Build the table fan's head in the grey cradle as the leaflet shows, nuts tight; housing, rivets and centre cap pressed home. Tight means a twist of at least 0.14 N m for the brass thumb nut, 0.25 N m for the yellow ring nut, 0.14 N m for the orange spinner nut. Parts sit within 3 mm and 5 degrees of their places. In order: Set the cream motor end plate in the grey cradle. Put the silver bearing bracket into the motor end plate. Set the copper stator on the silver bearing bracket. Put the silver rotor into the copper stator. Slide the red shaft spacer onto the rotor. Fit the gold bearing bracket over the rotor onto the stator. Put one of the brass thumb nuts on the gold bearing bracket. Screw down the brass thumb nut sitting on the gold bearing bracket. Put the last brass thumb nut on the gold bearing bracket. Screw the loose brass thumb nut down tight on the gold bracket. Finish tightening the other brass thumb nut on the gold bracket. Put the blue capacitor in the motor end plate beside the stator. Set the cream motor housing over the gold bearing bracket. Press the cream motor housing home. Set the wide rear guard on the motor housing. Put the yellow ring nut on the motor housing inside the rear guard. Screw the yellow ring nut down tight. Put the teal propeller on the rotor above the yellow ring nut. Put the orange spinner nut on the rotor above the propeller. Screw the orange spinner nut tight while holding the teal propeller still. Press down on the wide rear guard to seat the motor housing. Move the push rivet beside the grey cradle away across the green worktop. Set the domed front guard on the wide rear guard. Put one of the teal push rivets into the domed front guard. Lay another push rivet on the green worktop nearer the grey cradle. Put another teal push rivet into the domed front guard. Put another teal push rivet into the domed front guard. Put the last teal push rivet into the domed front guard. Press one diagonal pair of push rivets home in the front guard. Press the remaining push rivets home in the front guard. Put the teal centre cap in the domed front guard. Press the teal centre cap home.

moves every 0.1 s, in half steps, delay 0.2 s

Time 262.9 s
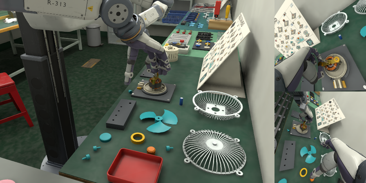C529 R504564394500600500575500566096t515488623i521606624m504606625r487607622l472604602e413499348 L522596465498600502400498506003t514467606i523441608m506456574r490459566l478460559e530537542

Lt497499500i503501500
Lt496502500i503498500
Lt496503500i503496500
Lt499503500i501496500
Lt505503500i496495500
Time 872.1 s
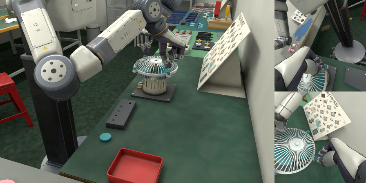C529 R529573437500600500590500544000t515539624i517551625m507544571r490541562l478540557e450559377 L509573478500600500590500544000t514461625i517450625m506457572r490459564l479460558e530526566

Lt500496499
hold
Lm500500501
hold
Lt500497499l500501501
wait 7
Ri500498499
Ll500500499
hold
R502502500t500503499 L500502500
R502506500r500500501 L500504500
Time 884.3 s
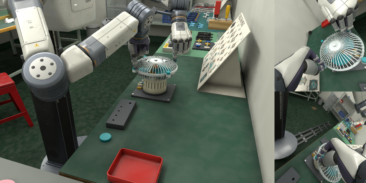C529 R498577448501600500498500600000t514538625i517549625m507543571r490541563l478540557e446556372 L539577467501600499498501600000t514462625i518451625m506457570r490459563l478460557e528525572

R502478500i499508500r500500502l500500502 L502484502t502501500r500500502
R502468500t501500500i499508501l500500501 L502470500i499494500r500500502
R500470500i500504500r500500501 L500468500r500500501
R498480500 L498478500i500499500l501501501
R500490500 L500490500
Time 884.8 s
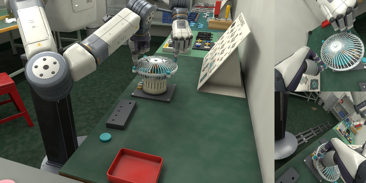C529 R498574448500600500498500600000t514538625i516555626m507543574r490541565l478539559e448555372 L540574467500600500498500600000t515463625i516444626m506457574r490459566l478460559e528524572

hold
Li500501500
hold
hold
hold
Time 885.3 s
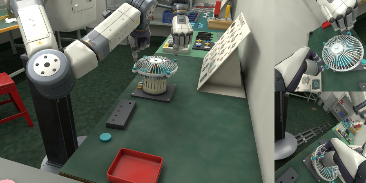C529 R498571448500600500498500600000t515537625i516557626m507543574r490541566l478539559e449554372 L540571467500600500498500600000t515463625i516443626m506457575r490460566l479461560e528523572

hold
R500502500
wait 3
Rt500498500i499502500
Rt500488502i498514502
Rt500471503i498532502
Rt500458500i498542499
Rt500462496i500535495
Rt501476495i501520495
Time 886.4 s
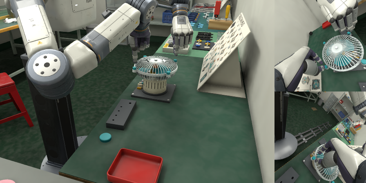C529 R498571448500600500498500600016t515526627i515570628m507543574r490541566l478539559e449554372 L540571467500600500498500600000t515463625i516444626m506457575r490460566l479461560e528523572

hold
Ri501503500
hold
hold
R497502490500504500500t500513501i500485502 L501498514500498500500
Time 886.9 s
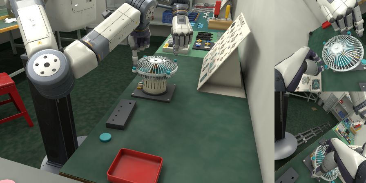C529 R498571448500600500498500600071t515488623i515606623m507543574r490541566l478539559e449554372 L540572467500600500498500600000t515463625i516444626m506457575r490460566l479461560e528523572

R492506479500510500500t500516500i500482499 L505496532500496500500
R484510459500522500500t500516497i500484497 L510492561500494500500
R478514444502530500500t500512490i500487485 L510488583500492500500
R475516430502534500500t500513484i500489484 L512486599500490500500
R475520426500536500500t500508488i500495491 L514484605500490500500e445472590
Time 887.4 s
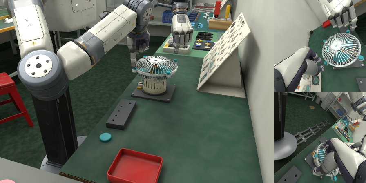C529 R497572443500600500505500600048t516503623i515588623m507543574r490541566l478539559e443553369 L541571473500600500496500600000t515463625i516444626m506457575r490460566l479461560e526522578

R474524424500538500500t500505492i501498495 L517484609500490500500
R474530424500538500500t499501499i500499500m500500499 L517486607502488502500
R474536424500538500500i500499499m500500498r500500498l501500499 L514486603502488502500
R474542424498538500500t500501500m499500500r499500500l501500500 L513488595502490500500
R474544422498538500500m500500499r500500499l500500499 L511490573500494500500
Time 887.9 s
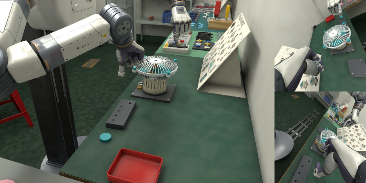C529 R490577425500600501537499593030t516515608i516578609m507543574r490541566l478539559e417546358 L544567500500600500486501599000t515463625i516444626m506457575r490460566l479461560e511516599

R474544424500536500500m500500498r500500499l500500499 L509494547500496500500
R476546424500538500500r500500498l500500498 L504496522
R476546424500538500500m500500498
R474546422500538500500
R472544424500538500500m500500499r500500499
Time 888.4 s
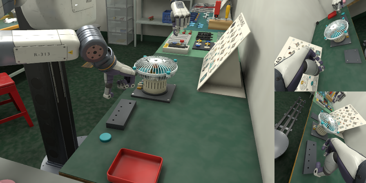C529 R484588405500600501566500576029t516516608i516578609m506544572r490541564l479539558e397528353 L546564516501600499480501598000t515463625i516444626m506457574r490460566l479461560e500512609

R475542428500536500500
R477540434500532498500
R483530447500526498500
R487520467498516500500
R494508484498508500500l500500499
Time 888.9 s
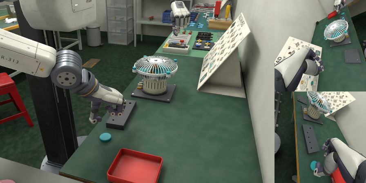C529 R478599387500600501586499551029t516516608i516578609m506544570r490540563l479539557e392509351 L546564516500600500481500598000t515463625i516444626m506457574r490460566l479461560e500512609

R497504494
hold
hold
hold
R502506500
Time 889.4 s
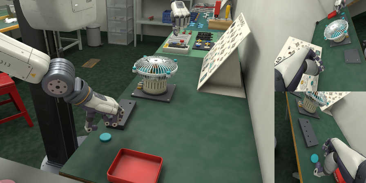C529 R476602382501600500590499544029t516516608i516578609m506544570r490540562l478539556e392506351 L546564516500600500481500598000t515463625i516444626m506457574r490460566l479461560e500512609

R502516500
R502528500500500502500
R500536498
R500538498
R498536498
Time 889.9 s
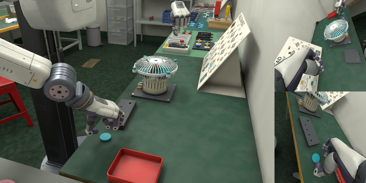C529 R477606382500600500590500544029t516516608i516578609m506544570r490540562l478539556e392510352 L546564516500600500481500598000t515463625i516444626m506457574r490460566l479461560e500512609

R500526500
R500514500
R500506500
hold
hold
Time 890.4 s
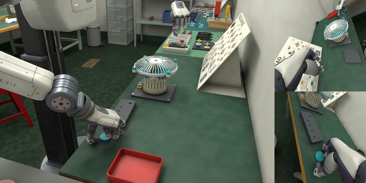C529 R477613382500600500590500544029t516516608i516578609m506544570r490540562l478539556e391518353 L546564516500600500481500598000t515463625i516444626m506457575r490460566l479461560e500512609

hold
Rt500501500i500498499m500500499r500501499l501501500
R500502500t500502500m500500498r500501498l501501499
Rm500500497l500501498
Rt500503499i500498499r500501498
hold
Rt501503498i501497499m500501499
Rr500500499
Rt501503500i501496501m500500507r500498506l501499505
Ri500496501
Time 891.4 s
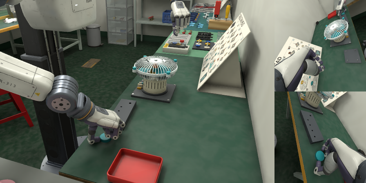C529 R477613382500600500590500544023t516521606i517574607m506544567r490542560l478540554e391519353 L546564516500600500481500598000t515463625i516444626m506457575r490460566l479461560e500512609

Rt500502500i500496500
hold
hold
R500502500t500502499i500497499m500500497r500500497l500500498
Rt500503499
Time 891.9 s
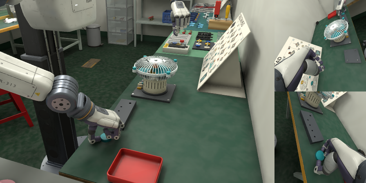C529 R477613382500600500590500544020t517522606i517570608m506544574r490540566l479539559e391519353 L546564516500600500481500598000t515463625i516444626m506457575r490460566l479461560e500512609

R500502500m500500497l500500497
R500502500i500497499m500500497r500500497
Rm500500497l500500498
R500502500m500500497l500501498
Rm500500497r500501498
hold
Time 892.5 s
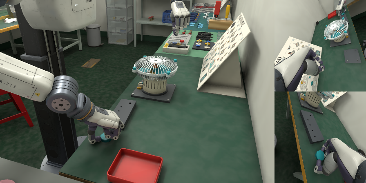C529 R477613382500600500590500544018t517523606i517570607m506544568r490540561l479540555e391519353 L546564516500600500481500598000t515463625i516444626m506457574r490460566l479461560e500512609

hold
R500504500
R500502500
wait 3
R500498500
R500492500
R502478502
R505460506500502500500
R514444521500510500500
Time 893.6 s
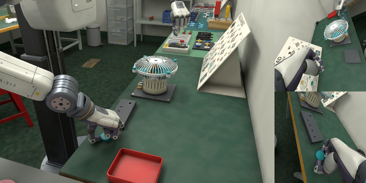C529 R477612382500600500590500544018t517524606i517570607m506544566r490541560l478540554e391518353 L546564516500600500481500598000t515463625i516444626m506457575r490460566l479461560e500512609

R524436542500516500500
R535440567500524500500
R546444580500532500500
R558448579500536500500
R567450572500536500500
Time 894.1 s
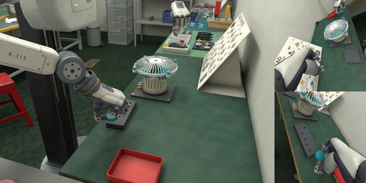C529 R482599392499600500595501532018t517524606i517570607m506544566r490541560l478540554e391514352 L546564516500600500481500598000t515463625i516444626m506457575r490460566l479461560e500512609

R575452567500536500500
R579454569500534500500
R576454573498532500500 L502502502
R568454582498530500500
R553454589498532500500
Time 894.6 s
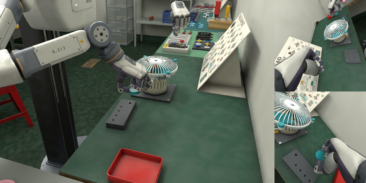C529 R500586410500600501600500501018t517524606i517570607m506544566r490541560l478540554e405550362 L546564516500600500481500598000t515463625i516444626m506457574r490460566l479461560e500512609

R540454597500534500500
R526456598500534500500
R515464595500534500500e619524591
R510476579500528500500e605486548
R512488559500520500500e605426484
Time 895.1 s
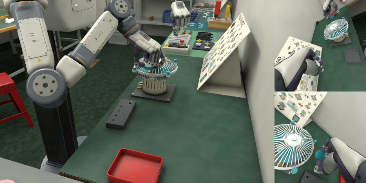C529 R511574434501600501596500473018t517524606i517570607m506544566r490541560l478540554e439570383 L547565516500600500481500598000t515463625i516444626m506457574r490460566l479461560e500512609

R512496543498518502500e606384451
R514498537500518502500e601376464
R518502544500520502500e596390497
R528508558502524502500e593408529
R529510551500522502500e574432541
